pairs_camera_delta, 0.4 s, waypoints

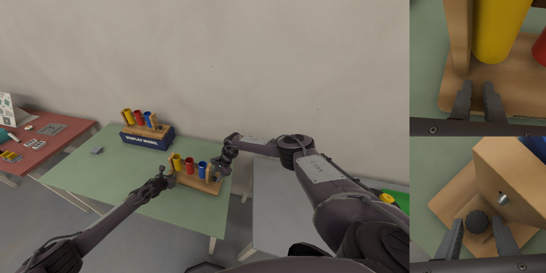R 64 244 820, -34 81 47, -51 -58 63, 37. L -194 244 857, 26 -3 97, 94 23 -24, 14. Base. Camera 798, 0 -74 -68

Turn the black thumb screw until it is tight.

R: position x=-1 y=+0 z=+2 rotation rx=-0.1 ry=+0.2 rz=+0.0 | L: position x=-1 y=+5 z=+3 rotation rx=-0.8 ry=-0.1 rz=+0.2 | base forward=+0 left=+0 turn_left=+0.0
